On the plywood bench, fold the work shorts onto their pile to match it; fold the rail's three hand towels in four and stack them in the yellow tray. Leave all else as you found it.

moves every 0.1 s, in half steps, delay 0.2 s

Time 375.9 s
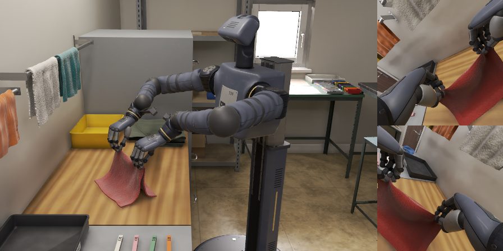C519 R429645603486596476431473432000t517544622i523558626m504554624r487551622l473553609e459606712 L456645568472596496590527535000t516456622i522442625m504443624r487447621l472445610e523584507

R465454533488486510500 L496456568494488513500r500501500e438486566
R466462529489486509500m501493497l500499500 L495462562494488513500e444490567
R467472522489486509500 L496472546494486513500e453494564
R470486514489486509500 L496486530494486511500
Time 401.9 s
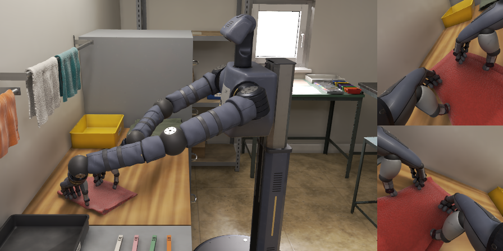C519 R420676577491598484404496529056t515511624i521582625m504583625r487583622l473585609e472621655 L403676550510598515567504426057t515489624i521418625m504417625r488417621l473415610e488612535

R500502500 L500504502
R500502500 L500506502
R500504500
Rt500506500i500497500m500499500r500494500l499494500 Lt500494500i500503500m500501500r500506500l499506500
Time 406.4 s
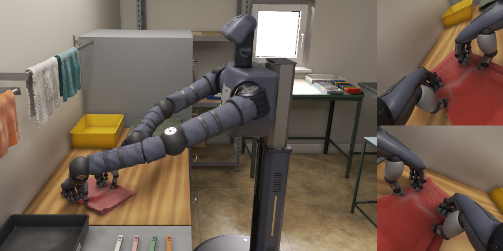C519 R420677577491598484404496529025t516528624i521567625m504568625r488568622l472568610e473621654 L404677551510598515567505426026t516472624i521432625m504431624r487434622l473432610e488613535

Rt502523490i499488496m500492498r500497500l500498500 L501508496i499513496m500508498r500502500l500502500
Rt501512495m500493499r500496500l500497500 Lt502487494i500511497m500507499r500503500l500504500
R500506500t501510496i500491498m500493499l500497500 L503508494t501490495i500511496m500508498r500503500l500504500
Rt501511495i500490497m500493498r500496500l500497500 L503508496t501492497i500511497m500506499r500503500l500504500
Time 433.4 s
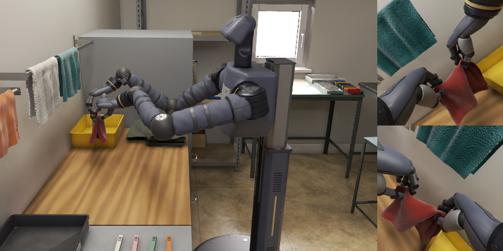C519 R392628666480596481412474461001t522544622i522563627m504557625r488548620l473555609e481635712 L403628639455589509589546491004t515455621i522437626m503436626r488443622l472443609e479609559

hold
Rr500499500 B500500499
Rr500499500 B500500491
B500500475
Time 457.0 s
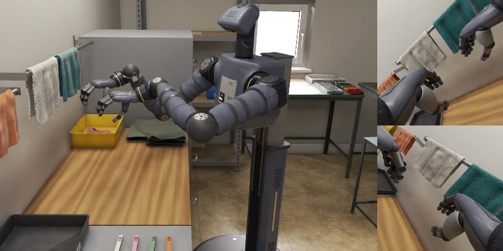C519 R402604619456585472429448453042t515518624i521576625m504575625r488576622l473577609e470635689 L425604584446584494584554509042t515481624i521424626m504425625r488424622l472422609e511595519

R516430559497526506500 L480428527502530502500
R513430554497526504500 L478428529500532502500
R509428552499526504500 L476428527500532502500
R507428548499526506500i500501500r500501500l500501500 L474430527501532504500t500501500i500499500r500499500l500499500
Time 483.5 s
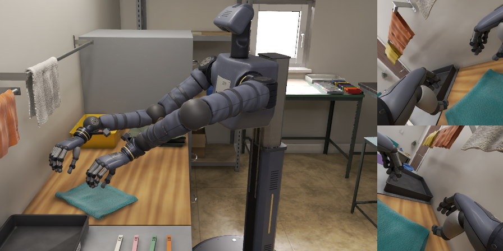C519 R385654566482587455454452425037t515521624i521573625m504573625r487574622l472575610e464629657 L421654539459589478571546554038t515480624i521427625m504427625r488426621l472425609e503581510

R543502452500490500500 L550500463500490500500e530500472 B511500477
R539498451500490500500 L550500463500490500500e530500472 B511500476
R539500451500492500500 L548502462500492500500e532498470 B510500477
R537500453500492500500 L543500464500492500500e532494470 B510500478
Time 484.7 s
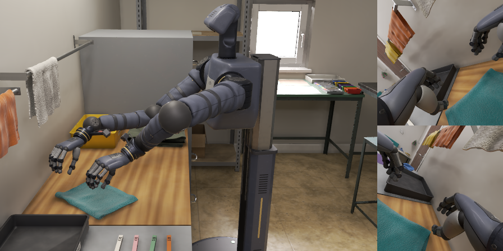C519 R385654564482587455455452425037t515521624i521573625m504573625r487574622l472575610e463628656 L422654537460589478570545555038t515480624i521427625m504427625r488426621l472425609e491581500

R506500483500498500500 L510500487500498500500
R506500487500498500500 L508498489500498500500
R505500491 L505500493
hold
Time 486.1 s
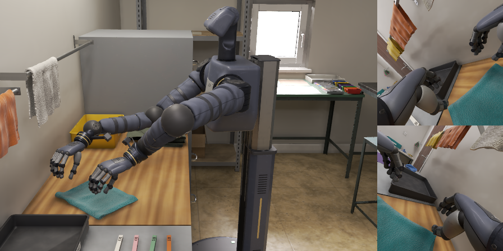C519 R388659560483587455456452424037t515521624i521573625m504573625r487574622l472575610e463633654 L425659534460589477569545557038t515480624i521427625m504427625r488426621l472425609e493586499

hold
hold
hold
R500502502l500501500 Lt500501500i500499500m500499500r500499500l500499500
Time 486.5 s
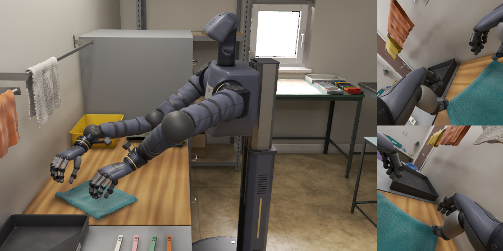C519 R388661560483587454456452424037t515521624i521573625m504573625r487574622l472575610e463635654 L425661534460589477569545557038t515480624i521427625m504427625r488426621l472425609e493587499

R505498509502506498500t500499500i500501500m500501500r500501500 L496498501500506498500
R510494518503514496500t500498500i500502500m500502500r500502500l500503500e502518531 L490494503503514496500t500502500i500498500m500498500r500498500l500498500e522500485
R519492525503524492500e504524545 L485490504505524495500e538504475
R524490532503530490500t500497500i500503500m500503500r500502500l500503500e510526546 L481490505505530495500t500503500i500497500m500498500r500497500l500497500e546504472
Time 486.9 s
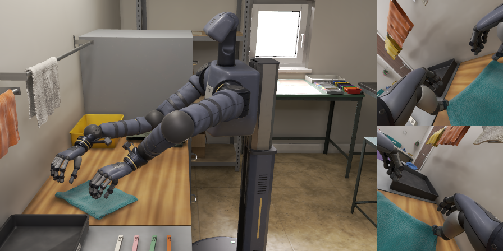C519 R388661561483588456454453425038t515520624i521573625m504574625r487574622l472576610e463637657 L424661534461589479571544555039t515480624i521426625m504426625r488426621l472424609e494587497

R526488532503532490500m500502500r500502500e515526536 L479488505505534495500r500498500e546504474
R524490532503532490500t500497500i500503500m500503500r500503500l500502500e517524525 L479490505505534493500t500503500i500497500m500497500r500497500l500497500e544504478
R524494528503534490500e523526509 L479494505505534493500
R523494525503534490500t500497500i500502500m500502500r500502500l501502500e527526498 L479494505507534493500t501502500i500498500m500497500r500498500l500498500
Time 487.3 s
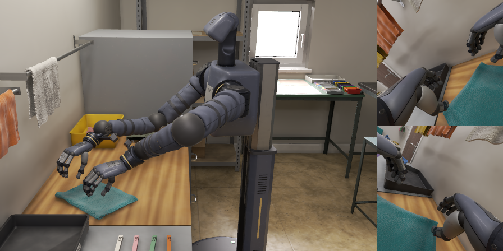C519 R393659567479590462436458436044t515518624i521577626m504577625r487577622l472579610e466642664 L420659536461592490583539539045t514483624i521423625m504424625r488423621l472421609e504588492

R523496521503534490500e519520495 L481494505507534493500
R524496519503534490500t501497500i500503500m500502500r500503500l500503500e508510497 L481496505505534493500t500503500i500498500m500498500r500498500l500497500
R524498516505532491500r500502500e503500496 L481498507505534493500t500502500i500498500r500498500
R525498512505532491500t500497500i500503500m500503500r500503500l500503500e497494494 L483498508505534493500t500503500i500497500m500498500r500497500l500497500
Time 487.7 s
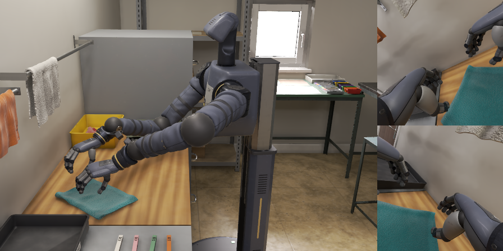C519 R398658573477592470419464453049t514515624i521579626m504579625r487579622l473581610e470646664 L416658537466594504593533518049t515485624i521421625m504421625r488421621l472419609e508585490

R525498506503532490500t500498500e494492487 L485498508505532493500m500498500e498492502
R524498503503532490500t500498500i500502500m500502500r500502500e492490485 L485500508505532493500t500502500i500498500m500498500r500498500l501498500e491490505
R524500501501530490500l500501500e492488485 L485502508503534492500m500498500e478474513
R524502499499526492500e492488487 L485500508501532494500t500501500e467458522
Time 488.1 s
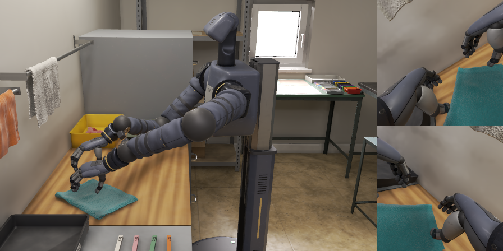C519 R403658576477595478408471473055t515512624i521582626m504582625r487582622l472585610e469645662 L412658539474595514596527496055t515488624i521418625m504418625r487418621l472415609e507582491

R514502500499516496500e495492493 L489498507498520498500e478474513
R504500501500506498500 Le500500500
R502500500 L502500500e511520491
Le514530490
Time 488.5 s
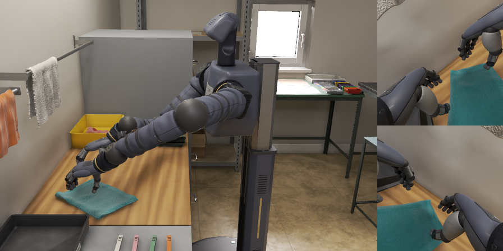C519 R407658576478596481404475488056t515511624i521583626m504582625r487583622l472586610e468643661 L410658541480596519595524478057t515489624i521418625m504417625r487417621l473414609e503577493

Le511530491
Le513530492
Le513534492
Re500500502 Le515538492
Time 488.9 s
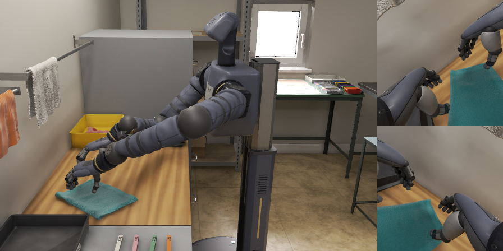C519 R407658576478596481404476488056t515511624i521583626m504582625r487583622l472586610e468643660 L410658541480596519595524478057t515489624i521418625m504417625r487417621l473414609e505583491

Le515536494
Le513534496
Le515538496
Le517538496
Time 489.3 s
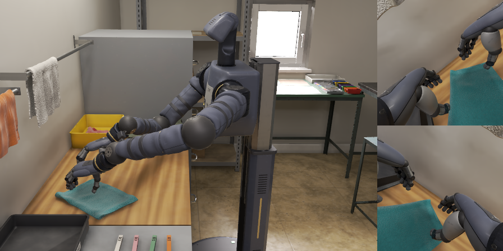C519 R407658576478596481404476488056t515511624i521583626m504582625r487583622l472586610e468643661 L410658540480596518595524479057t515489624i521418625m504417625r487417621l473414609e508591490

Le512540500
Rt500499500i500501500m500501500r500501500l500501500 L500500500500502500500t500501500i500498500m500499500r500498500e508532501
R510502499500510498500e497496494 L495504503499512496500e493516505
R520506499499520494500t500498500i500502500m500502500r500502500l500501500e494490487 L489506507499526494500t500502500i500498500m500498500r500498500l500499500
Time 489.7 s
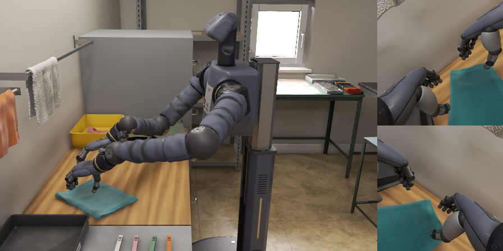C519 R407658576478596481404476488057t515511624i521583626m504582625r487583622l472586610e468643661 L410658540480596518595524478057t515489624i521418625m504417625r487417621l473414609e511599490

R525508497497526492500e494488483 L484508510499532494500
R525512497497528492500t500497500i500502500m500502500r500502500l500502500e495486481 L485510508497534494500t500502500i500498500m500498500r500498500l500498500
R527512494499528494500t500498500e493484477 L486512510497534494500t500502500
R527512492499526494500t500498500i500502500m500502500r500502500e493484475 L488512510497534494500t500502500i500498500m500498500r500498500l500498500
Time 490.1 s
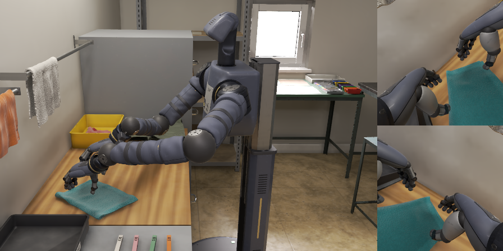C519 R411660575480596483402480502060t515509624i521585626m504584625r487585622l472587610e467641657 L408660542488597520590519461061t515491624i521415625m504415625r487415621l473413609e505599492

R528514490499526492500e496486471 L488514510497534492500t500502500
R528516490499528492500t500498500i500502500m500502500r500502500l501501500e498484469 L488516510497534492500t500502500i500498500m500498500r500498500l500499500
R528520486499528492500e501482466 L488520510497534494500
R527520484499526492500t500498500m500502500r500502500l500502499e503482464 L490518511497534494500t500502500l500498499
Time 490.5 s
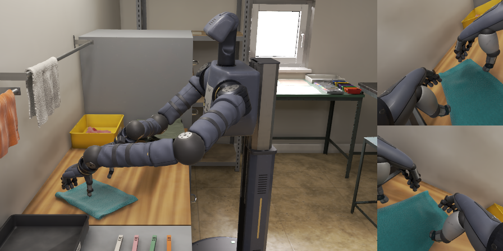C519 R417663574482597486404485522064t515507624i521587626m504586625r487587622l472589609e466638652 L406663544499598520579513440065t515493624i521413625m504413625r487413621l473411609e497604498

R522516485499520492500e504486468 L493516509499528494500
R518510488499516494500e505490477 L495512507499520496500
R511506493e502494486 L497506504498510498500l500500501
L500502500498504500500l500501501
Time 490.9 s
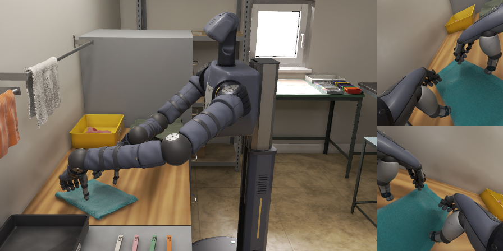C519 R422667571485598488408491539067t515506624i521588626m504588625r487589622l473588610e467635645 L404667546508598518564509424068t515495624i521412625m504412625r487412621l473410609e489607505

R500500500500500500500 Ll499500500
hold
R500500502 Ll500499500
R501508504 L503508505
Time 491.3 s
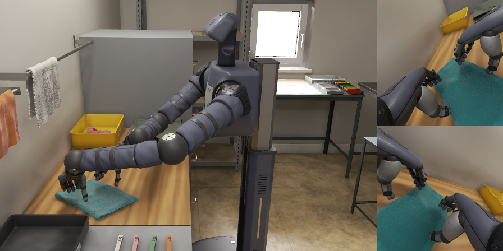C519 R423667570485598488409491541067t515505624i521588626m504588625r487589622l473587610e467635644 L404667546509598517561508421068t515495624i521412625m504412625r487412621l472410609e488607505

R505518509e496502512 L507518509
R505524507e494500513 L507526509
R503524506e495498509 L503526505
R502524502e495498505 L502526502
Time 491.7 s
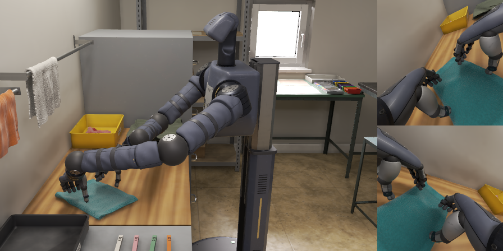C519 R424670571485598488409491541067t515505624i521588626m504588625r487589622l473587610e467635646 L405670547509598517561508422068t515495624i521412625m504412625r487412621l473409609e489608505

R500524500e495498503 L500524500
R500518500e498500502 L500516500
hold
hold
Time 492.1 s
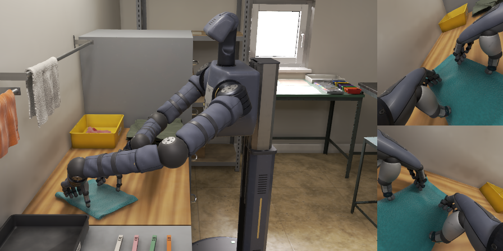C519 R424675571485598488409491541067t515505624i521588626m504588625r487589622l473587610e466635647 L405675547509598517561508422068t515495624i521412625m504412625r487412621l473409609e489611507

hold
L502502500
R500502500 L502504502
R500504500 L500506502
R500504500 L500508502
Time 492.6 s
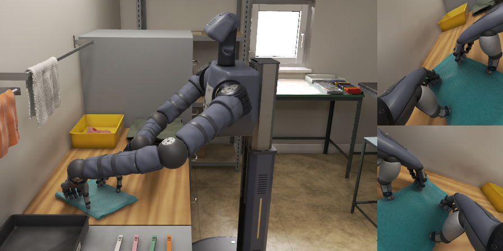C519 R424675571485598488409491541068t515505624i521588626m504588625r487589622l473587610e466635647 L405675547509598517561508422068t515495624i521412625m504412625r487412621l473409609e489611507

L502508502
R500502500 L502508502
R500504500t500503500i500499500m500499500r500494500l499497500 Lt500496500i500502500m500501500r500506500l500507500
R498506500t500510500i499496500m501497500l499497500 Lt501489500i500506500m500503500
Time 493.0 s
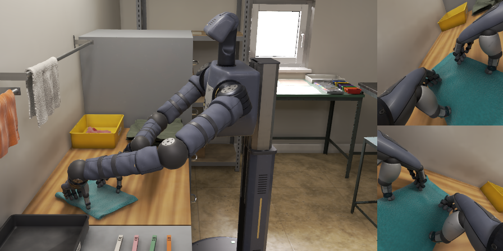C519 R424676571485598488409492541068t515505624i521588626m504588625r487589622l473587610e466635647 L405676548509598517561508422069t514496624i521412625m504412625r487412621l473409609e488612507

R498504500t501517500i499492500m501495500l500498499 Lt501482500i500509500m500505500
Rt501519499i499490500m500494500r500497500l500501498 Lt501480499i500510500m500506500r500504500l500502500
R498504500t500512499m500494500r500495500l500498498 L500508502t500488499m500505500r500505500l500504500
Ri500494499m500493499r500492500l499494499 Li500505500m500506500r500508500l500507500
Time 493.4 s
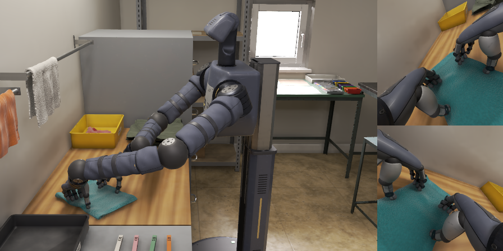C519 R424676571485598488409492541057t516513625i521584626m504586625r487583622l473583611e466635647 L405677548509598517562508422058t515489624i521418625m504415625r487417621l473416609e488611507

R498504500i501496499m500493499r500491500l499492500 Lt500499500i500503500m500506500r500508500l500508500
Rt499500500r500492500l500493500 Lt499501500r500507500
Rt499499500i500499500m500497500 L500508500m500503500r500505500l500504500
R498504500t499498500r500497500l500497500 Li500501500m500502500r500504500l500503500
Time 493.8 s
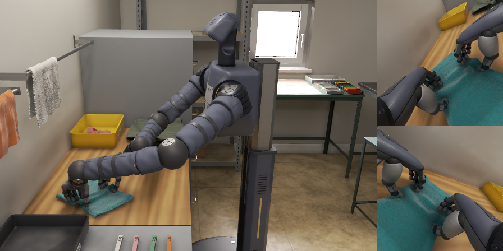C519 R424677571485598488409492541037t516524624i521574625m504577625r487575622l472576609e466635647 L405677548509598517561508422039t516478624i521426625m504422625r487426621l473424609e488612507

Rr500498500 Lt499501501
R500506500r500498500 L502508500t499502501
Rt499498501 L502510500m500501500r500502500l500501500
Lt500501500m500501500l500501500
Rt499497501i500501501 Lt500502500r500501500
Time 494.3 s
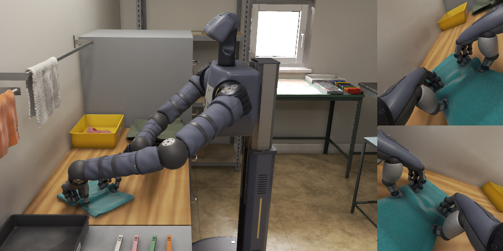C519 R424677571485598488409491541036t516523624i521574625m504575625r487571622l472572609e466635647 L405677548508598517561508422038t515478624i521427625m504425625r488430622l473429609e488612507

Rt499493501i500504501m500503501r500504500l500505500 Lt500505500i500496500m500497500r500495500l500495501
Rt499489501i500507501m500506501r500510500l501508500 Lt500509500i500492500m500494500r500489500l500489501
Rt499488501i500507500m500507501r500512500l501511500 Lt500510501i500491500m500493500r500488500l500490500
Rt499488500m500506500r500510499l500508500 Lt500511501m500494500r500490500l500492499
Rt499489500m500505500r500505499l500505500 L500508498t499511501m500495500r500493500
Rt498489500r500501500 Lt499511501r500497500
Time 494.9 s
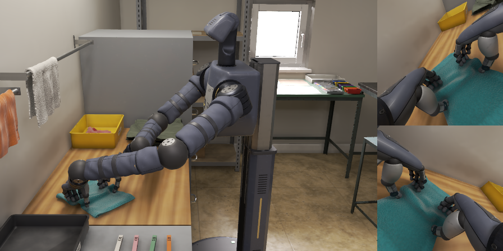C519 R424677571485598488409492541048t516518625i521581626m504581626r487581622l473582609e466635647 L405677548508598517561508422048t516482624i521419625m504419625r488419622l473418610e488612507

Rt498490500 Lt499511500r500500499
L503512496t499510500m500501500r500502500
Rt498493499
Rt499500500r500494500l500495500 Lt499501500i500501500m500500501r500505500l500504500
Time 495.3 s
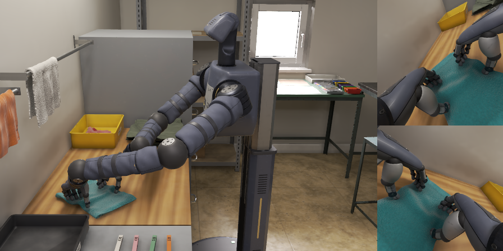C519 R424677571485598487409492541057t516511625i521582626m504584625r487584622l473585609e466635647 L405677548508598517561508422057t516488624i521417625m504416625r488416621l473415609e488612507

Rt500509500i500496500m500498500 Lt499493500i500504500m500501500r500505500l500505500
Rt500517499i500492499m500496499r500496500 Lt500486499i500507500m500503500
R498506500t501519498i500491499m500495499 L502512498502500500500t500481498i500509499m500505499r500503500
Rt500517497i500492499m500493499r500496500l500497500 L500510502t500482497i500508499m500506499r500503500l500502500
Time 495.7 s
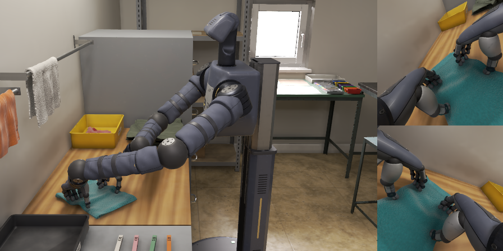C519 R424677571485598487409492541055t515512624i521580626m504584625r487579622l473580609e466635647 L405677548509598517562508422054t516487624i521420625m504417625r488420621l473419609e488612507

Rt500511498i500493499m500493500r500494500l500494500 Lt500486497i500508499m500507499r500506500l500505500
Rt500509498i500493499m500492499r500493500l500493500 L500508502t500491499i500507500m500507500r500506500l500506500
R500504500t500505500m500494500r500494500l500494500 L502508500m500506500r500507500l500506500
R500506500t500500501i500498500r500495500l500495500 Lt499500501r500506500l500505500
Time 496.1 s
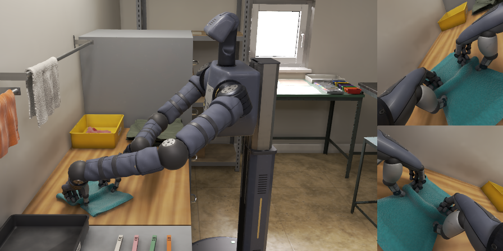C519 R424677571485598488409492541027t516531622i521570624m504576625r487574622l473576609e466635647 L405677548508598517562509422026t516468621i521430624m504423624r488425621l472423609e489612507

Rt499497502i500500501r500495500l500496500 L502510498t499503501m500504500r500506500l500505500
Rt499496501m500497500r500495500l500496500 Lt499504501r500505500l500505500
Rt499495501 Lt499505502i500500501m500502501r500504500
R500506498 L502512498t499505502l500501500
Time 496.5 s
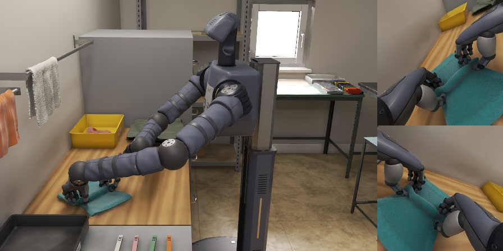C519 R424677571485598488409491541022t516532623i521567625m504572625r487567622l472568609e466635647 L405677548508598518561509422021t516466622i521434624m504428624r488432622l472432609e489612507

R500508498t499494501i500502500r500501500l500502500 Lt499507502i500498501r499500500l500498500
Rt499496501i500501500m500501500r500500499l500501500 Lt499508502m500503500r500499500l500497500
R500506498t500501500i500498500m499500500r500499500l500499500 L503512496t499510502i500498500r500498500l500497500
Rt500507499i500495499m500498500 Lt499511502m500504500
Rt501512497i500492498m500496499r500498500l500499500 Lt499511502
Lt499505501i500501500m500501500r500504500l500504500
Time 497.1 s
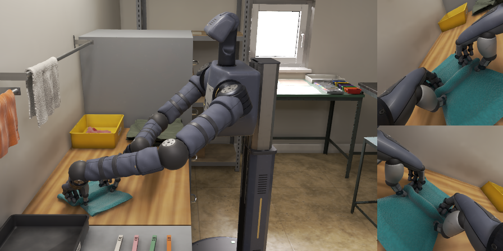C519 R424677571485598488409491541022t516532623i521566625m504571625r487567622l472567609e466635647 L405677549508598518561509422024t516470623i521432625m504430625r487431621l472429609e489612507

Rt500509497i500494499m500496499r500497500l500499500 Lt500497499i500504499r500505500l500505500
R500506498 Lt500490498i500507498m500502499
R500508498t500505499m500497500l500498500 Lt501486496i500509498m500504499
Rt500505499i500495499m500497500r500497500
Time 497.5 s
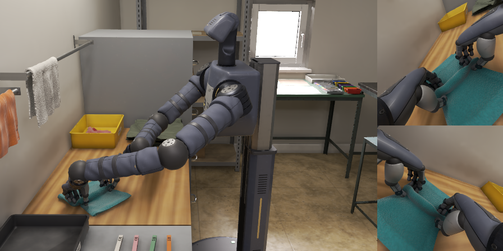C519 R423677571485598488409491541011t516539621i521563624m504568624r487565622l472567609e466635646 L405677548508598518561509422020t516468623i521435625m504431625r487434622l472433609e489612507

Rt500506499m500497500l500498500 Lt500492498r500503500l500502500
Ri500494499m500496500 Lt500493498i499505499m500503499r500503500
Rt500507498r500497500l500498500 Lm500504500r500503500l500502500
Rt500507497i499493498m500496499r500496500l500498500 Lt500493498i500506499r500503500l500502500
Rt500508497m500496499 L501512496t500492498r500503500
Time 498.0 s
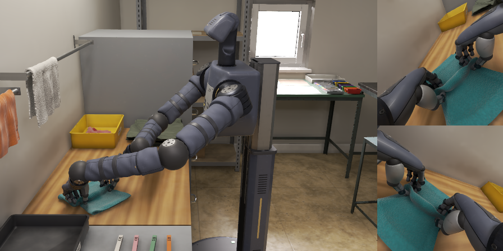C519 R423677571484598488409491541009t516540622i521562625m504566624r487563622l472563609e466635646 L405677549507598518561510422011t517462622i521438625m504434625r487436622l472437609e489613507

Rm500496499 Li500506498m500504499r500503500
Ri500493498 Lt500491497i499507498m500504499r500504500l500502500
Lt500491497m500505499
Rl500499500 Lr500503499
Lr500504499
Lt500490497i500507498
Lr500503499
Li500508498l500501500
Lm500505499
hold
Lt500490496l500501500
Li499509497
hold
R502500498 L501506494
R502486498498502498500e488484502 L501492494
R500468500m500497499r500498499e473466504 L501472494
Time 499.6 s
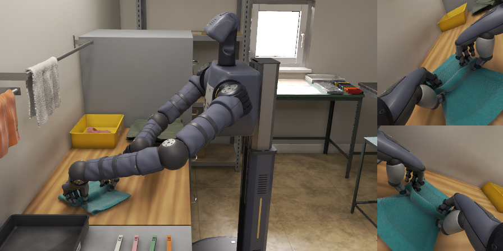C519 R423677571485598488409491541008t516540622i521562625m504565624r487562622l472562609e466635646 L405677549508598518561510422009t517461622i520439625m504436625r487439621l472440609e489612507

R500448502i500492498e463452505 L499450496500498498500
R499438510500498500500e458444512 L497436504502496500500
R495436520502494502500e454438526 L496436514503492505500
R489440533502492502500m500498500r500499500l501499500e454436540 L495440523505490507500
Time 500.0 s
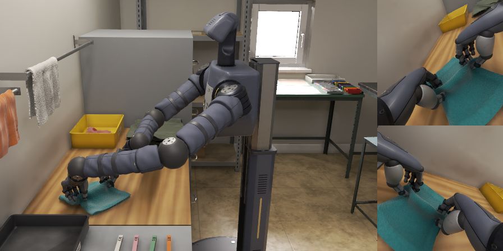C519 R423669571485598487410492542007t516541622i521561625m504563624r487560621l472562609e459626648 L405670548509598518562509422008t516461622i520439625m504437625r487441621l472440609e490608505

R483446546502490500500t500508498e458448555 L493444533505488507500
R480452554502488498500e467464564 L492448541505488507500
R477456559500488500500t500509497m500498499r500499500 L491454547505488507500
R477462559500488500500i499491497m500497499l500499500 L491460547503486506500
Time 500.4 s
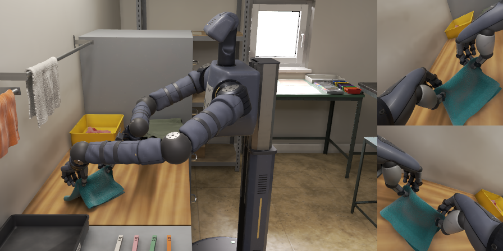C519 R421657579484598488407490536006t517541622i522562625m504563624r487559621l473561609e451615658 L404658554503598522567514427008t516461622i520439625m504437625r487441621l472440609e492604502

R478468557502488500500r500499500 L493466548503484506500t501490497
R478474555502486500500 L492472545501484506500
R476476557502484500500 L491474547501484506500
R473478561502484500500i499490497e493480576 L491476551501484506500t501490496m500504498l500501500e484472510
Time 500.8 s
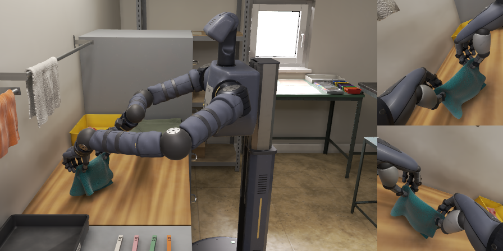C519 R416649591486598487404490527006t517541622i521562625m504562624r487558621l473560609e447612673 L402650564497597524573519434008t516460622i521439625m504437625r487441621l472440609e491600501

R473480565502484502500e499480579 L492476555501484506500
R475482565502484502500e503480579 L492478555499484506500
R473482565502484500500t499509496 L492482557499484506500
R470484567502486500500 L492482557501484506500
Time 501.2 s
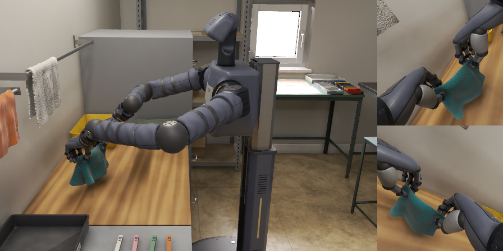C519 R411645603486598486402488515006t518541622i521562625m504562624r487558621l473560609e447608689 L400645575490597524579522443007t516460622i521438625m504437625r487441621l472441609e487594504

R470484567502486500500 L490482559501484506500
R470484567502484502500 L492484559501484504500
R470486569500484502500 L492484559501484506500i500510497m500504499
R470486567500484500500 L492486559499484506500
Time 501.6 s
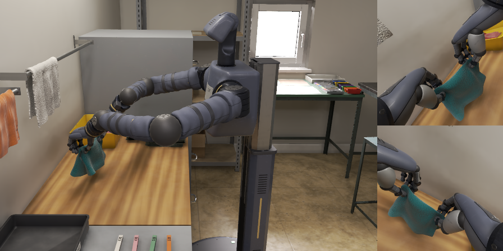C519 R405641617488598486401488504005t518541622i521561625m504562624r487558621l473560609e450605705 L398642588484596522584525452007t515460622i521438625m504437625r487441621l472441609e481593509

R471486565502484500500e526480562 L492486559497484504500
R471486565502484502500e528478560 L491486561497482504500
R470488567502484502500 L491486561499482504500
R470488567500484502500 L491486563499484504500
